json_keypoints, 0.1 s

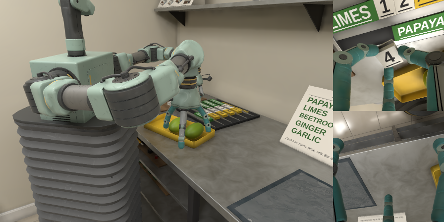R 440 -110 188, 0 0 -100, 0 100 0, 142, tips 0 -82 147, 71 41 147, -71 41 147. L 413 470 106, -1 0 -100, 84 -54 -1, 37, tips 0 25 146, 24 -13 146, -24 -13 146. Base. Camera 523 -796 523, -19 91 -36, 98 20 0
{"right": {"points": [440.5, -109.6, 307.6, 440.1, -190.7, 187.6, 440.3, -28.6, 187.6], "thumb": [0.0, -81.8, 146.7], "index": [70.7, 40.8, 146.7], "middle": [-70.7, 40.8, 146.7]}, "left": {"points": [413.9, 469.9, 225.6, 436.8, 455.1, 105.4, 388.8, 485.6, 105.9], "thumb": [0.0, 25.3, 146.1], "index": [23.6, -13.1, 146.1], "middle": [-23.7, -13.1, 146.1]}, "base": [0.0, 0.0, 0.000]}

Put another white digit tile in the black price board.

{"right": {"points": [440.4, -109.9, 307.6, 440.0, -190.8, 187.5, 440.2, -28.7, 187.7]}, "left": {"points": [467.0, 417.1, 221.9, 483.7, 404.4, 101.9, 450.4, 430.0, 101.9], "thumb": [0.0, 18.2, 143.5], "index": [13.4, -7.7, 142.4], "middle": [-12.7, -8.0, 142.1]}}
